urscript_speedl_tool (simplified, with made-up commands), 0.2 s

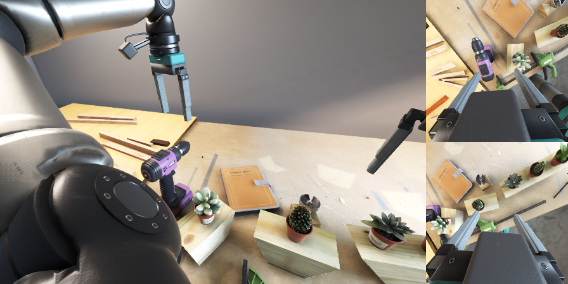R 305 201 215, 9 97 24, 73 10 -67, 80. L -97 181 451, 5 100 1, 75 -3 -66, 80. Camera 574, 0 52 86, 100 0 0

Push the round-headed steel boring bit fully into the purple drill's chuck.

right: speedl(in_tool([0.156, -0.086, 0.106, 0.20, 0.40, -0.50]), a=5)
right: rq_move(0)
left: speedl(in_tool([-0.037, -0.178, 0.055, 0.11, 0.08, -0.52]), a=5)
left: rq_move(0)
